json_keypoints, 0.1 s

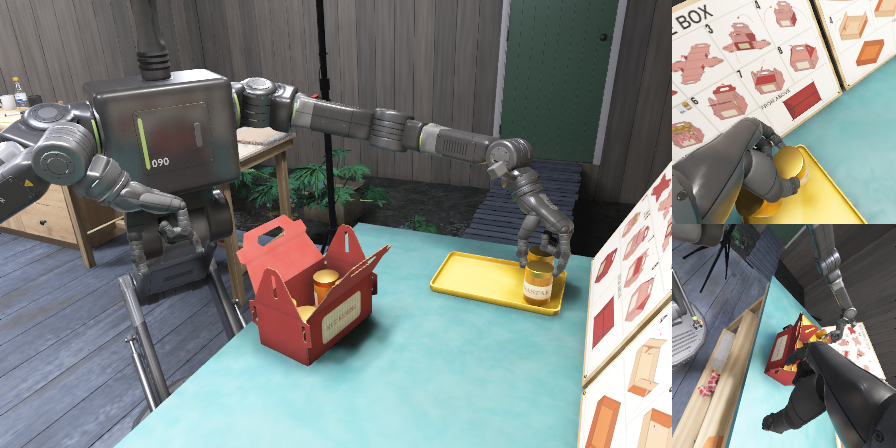R 407 -120 192, 25 5 -97, -20 98 0, 57, tips 15 -2 124, 15 96 126, 7 44 74, -10 41 66, -21 39 60. L 659 494 80, 9 -26 -96, -95 -31 0, 28, tips 15 -17 124, 14 -76 126, 6 -43 65, -10 -41 58, -21 -41 53. Base. Camera 1172 -270 554, -78 48 -40, 54 84 -5
{"right": {"points": [376.6, -126.4, 307.6, 414.5, -157.9, 191.6, 399.2, -82.4, 191.6], "thumb": [14.8, -2.3, 124.5], "index": [14.9, 95.6, 125.9], "middle": [6.5, 43.9, 74.0], "ring": [-9.9, 40.6, 65.6], "little": [-21.0, 39.0, 59.8]}, "left": {"points": [648.7, 525.0, 195.0, 636.3, 486.1, 79.7, 682.0, 501.1, 79.7], "thumb": [15.0, -16.6, 124.4], "index": [14.4, -76.3, 125.5], "middle": [6.4, -43.2, 65.4], "ring": [-9.6, -40.7, 58.3], "little": [-20.8, -40.5, 53.1]}, "base": [0.0, 0.0, 0.000]}

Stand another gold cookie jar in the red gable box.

{"right": {"points": [376.6, -126.3, 307.5, 414.6, -157.9, 191.6, 399.2, -82.3, 191.6], "thumb": [14.9, -2.3, 124.7], "middle": [6.1, 43.9, 73.5], "ring": [-9.9, 40.7, 65.4], "little": [-21.5, 39.4, 59.5]}, "left": {"points": [648.7, 525.0, 230.3, 643.3, 488.4, 115.0, 675.1, 498.9, 115.0], "thumb": [15.9, -30.3, 122.4], "index": [16.0, -62.4, 123.5], "middle": [6.4, -43.2, 63.8], "ring": [-9.7, -41.4, 56.7], "little": [-21.1, -40.8, 52.1]}}
